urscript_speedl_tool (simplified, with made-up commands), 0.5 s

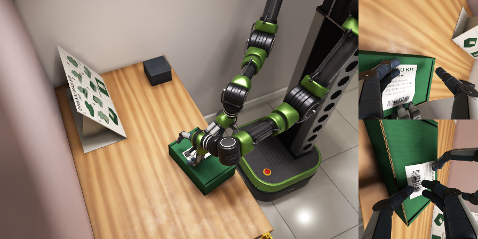R 101 1060 719, -59 68 -43, -55 -73 -40, 15, tips 0 -18 146, 12 15 147, -12 14 147. L 10 1043 667, -46 85 25, -54 -49 68, 73, tips 0 45 146, 12 -45 147, -12 -46 147. Base. Camera 1158, -1 79 62, 100 1 0

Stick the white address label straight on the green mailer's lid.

right: speedl(in_tool([-0.001, -0.001, -0.003, 0.00, 0.00, 0.00]), a=5)
right: rq_move(219)
right: set_thumb([0.000, 0.005, 0.000])
right: set_index([0.000, 0.000, 0.000])
right: set_middle([0.000, 0.000, 0.000])
left: speedl(in_tool([0.000, 0.000, 0.000, 0.00, 0.00, 0.00]), a=5)
left: rq_move(83)
left: set_thumb([0.000, 0.000, 0.000])
left: set_index([0.000, 0.000, 0.000])
left: set_middle([0.000, 0.006, 0.002])
set_base([0.000, 0.000, 0.000])
